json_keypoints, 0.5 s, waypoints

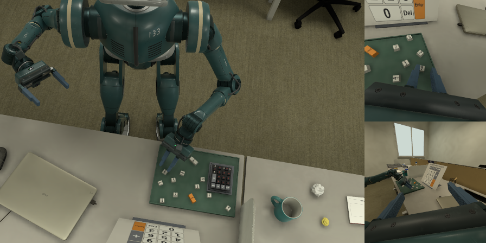R 284 -285 1016, 68 73 -7, 72 -65 25, 110. L 468 118 795, 55 -43 -72, -61 -79 0, 27. Base. Camera 889 55 2117, -42 9 -90, 2 100 9
{"right": {"points": [201.8, -371.8, 1024.8, 237.4, -242.4, 999.9, 330.5, -327.0, 1032.9]}, "left": {"points": [401.3, 169.5, 880.8, 453.4, 99.9, 794.9, 481.9, 137.0, 794.7]}, "base": [0.0, 0.0, 0.000]}

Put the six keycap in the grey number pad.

{"left": {"points": [418.4, 171.6, 878.9, 467.8, 99.2, 793.7, 497.8, 135.0, 793.5]}, "base": [-0.1, 0.2, 0.000]}
